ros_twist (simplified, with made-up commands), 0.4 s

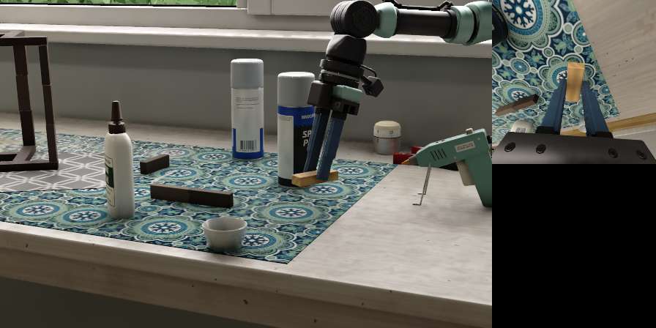R 211 119 66, 13 26 -96, -88 47 0, 23. Camera -313 1266 389, 48 -84 -24, -87 -49 -1

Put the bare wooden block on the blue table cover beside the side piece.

twist: {linear: {x: 0.088, y: 0.074, z: 0.012}, angular: {x: 0.00, y: -0.02, z: -0.67}}
gripper: {position: 0.000}
